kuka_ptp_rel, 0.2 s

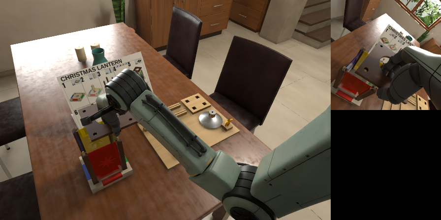R joints -79 8 114 -17 -87 22, 217 508 296, 2 1 -100, 61 79 2, 33, tips 20 31 149, 31 83 150, 8 83 150, -13 52 67. Torso joints 823. Base. Camera -152 191 809, 68 26 -69, 37 -93 1

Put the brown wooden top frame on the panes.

PTP_REL {A1 -4.03, A2 2.01, A3 -4.48, A4 -2.50, A5 1.44, A6 4.18}
GRIP(18.5)
